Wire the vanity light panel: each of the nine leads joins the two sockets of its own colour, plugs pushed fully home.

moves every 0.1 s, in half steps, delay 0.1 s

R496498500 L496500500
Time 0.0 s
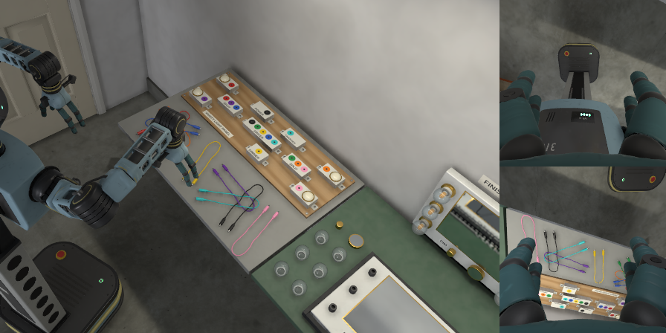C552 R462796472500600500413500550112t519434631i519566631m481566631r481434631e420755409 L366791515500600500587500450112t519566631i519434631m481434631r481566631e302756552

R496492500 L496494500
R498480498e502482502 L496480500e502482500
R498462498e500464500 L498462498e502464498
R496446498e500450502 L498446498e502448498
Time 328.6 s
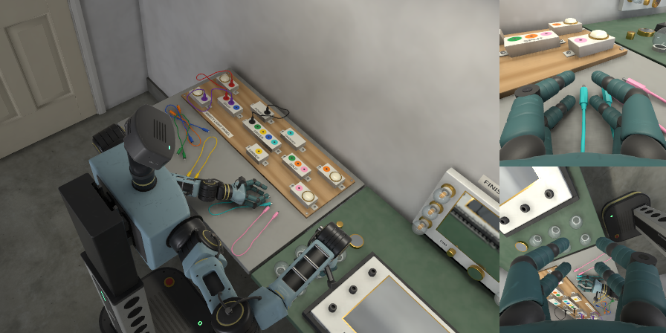C552 R566802394496599513404500472031t519476631i519524631m481524631r481476631e511756337 L539871504595526516516500401019t519518631i519483631m481483631r481517631e411849509

Lm500499500
Lr500501499
L498498500
hold
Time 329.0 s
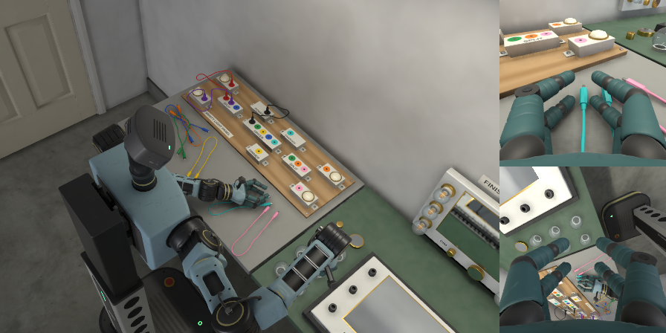C552 R566802394496599513404500472031t519476631i519524631m481524631r481476631e511756337 L539871504595526516516500401019t519518631i519483631m481482631r481517631e411849509

hold
Lr500500501
Lm500515496r500486497
Lm500517493r500484494
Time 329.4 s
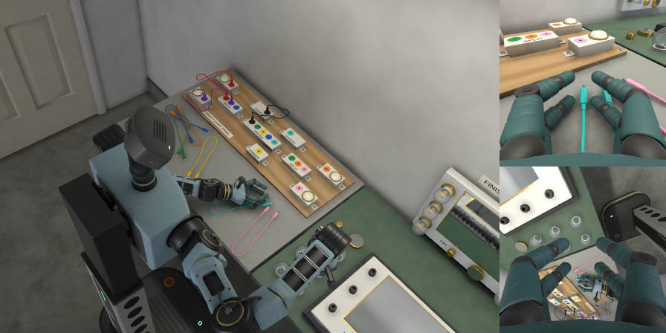C552 R566802394496599513404500472031t519476631i519524631m481524631r481476631e511756337 L539870504595526516516500401019t519518631i519483631m481482631r481518630e411849509

Lm500517493r500483493
Lm500517492r500483492
Lm500517492r500483492
hold
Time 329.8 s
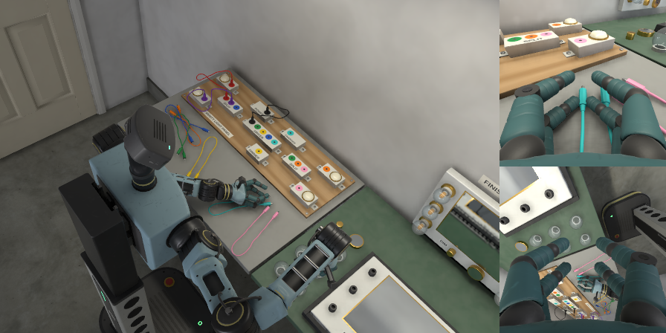C552 R566802394496599513404500472031t519476631i519524631m481524631r481476631e511756337 L539870504595526516516500401019t519518631i519483631m481489629r481512629e411849509

hold
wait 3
L496490500500502500500
L494478500500506500500e500488532
L492454500500512500500e499474558
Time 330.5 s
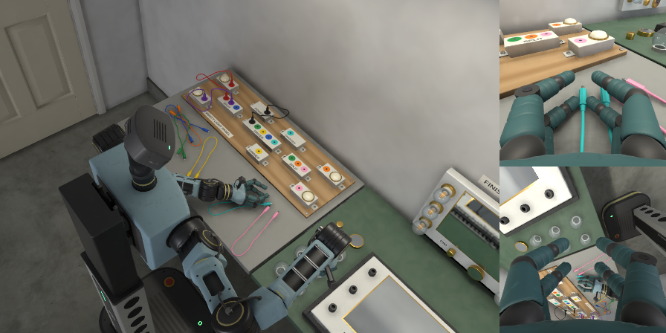C552 R566802394496599513404500472031t519476631i519524631m481524631r481476631e511756337 L539870504595526516516500401019t519518631i519483631m481489629r481512629e411849509

L488434500500518500500e499460582
L484408502500524502500
L480390502500528504500
L476378502500532504500
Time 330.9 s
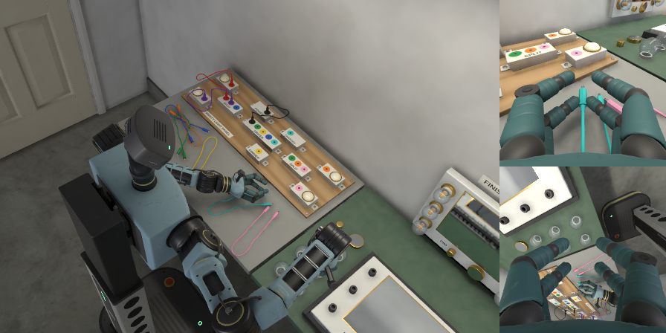C552 R566802394496599513404500472031t519476631i519524631m481524631r481476631e511756337 L537860503596527507507500400019t519518631i519483631m481489629r481512629e411843521

L474372502500532504500e503394610
L474370504500532504500e503384602
L476368504500530504500e503376590
L478368504500528504500e503376574
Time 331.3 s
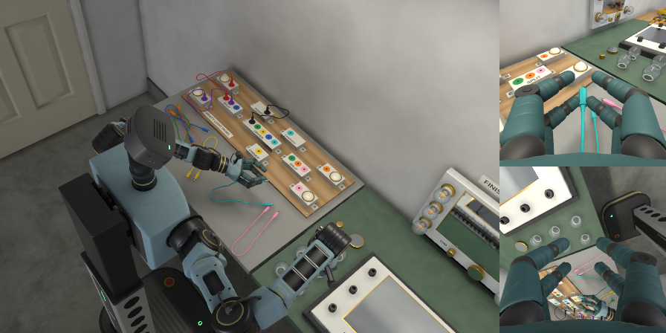C552 R566802394496599513404500472031t519476631i519524631m481524631r481476631e511756337 L533836504595529488487500401019t519518631i519483631m481489629r481512629e411821544

L482366504500524506500e507378558
L484364506500518508500e507386544
L488364506502512510500e514394532
L494364504502504512500e524410522
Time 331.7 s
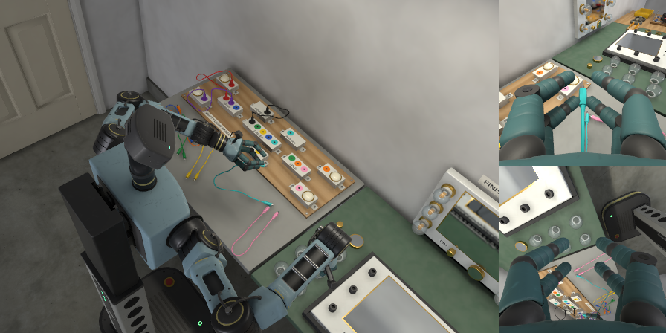C552 R566802394496599513404500472031t519476631i519524631m481524631r481476631e511756337 L531817504592533477476500403019t519518631i519483631m481489629r481512629e412806551

L500366504504498514500e538418514
L504366504504490516500e548420507
L508366504504484518500
L510366504504478522500
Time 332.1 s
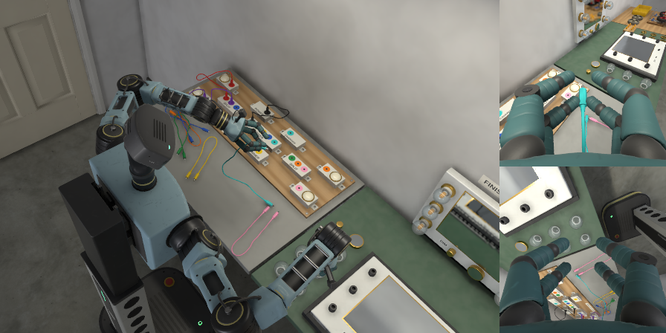C552 R566802394496599513404500472031t519476631i519524631m481524631r481476631e511756337 L531791505588542479477500403019t519518631i519483631m481489629r481512629e420787554

L514366504504474524500
L516368506504472524500
L516370506502470524500
L514374506500470522500e567394449
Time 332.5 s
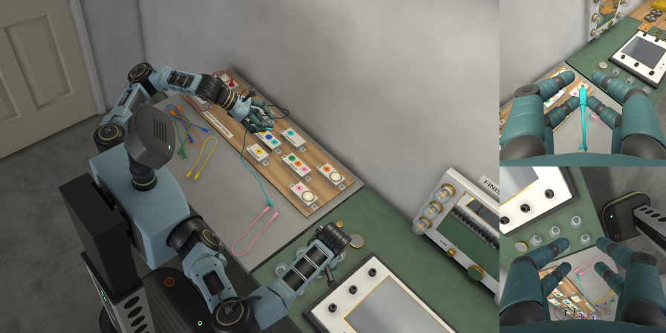C552 R566802394496599513404500472031t519476631i519524631m481524631r481476631e511756337 L533772506584553491489500401019t519518631i519483631m481489629r481512629e431776552

L512384506500472522500
L510402506500476518500
L508422506500482514500
L504444504500486508500
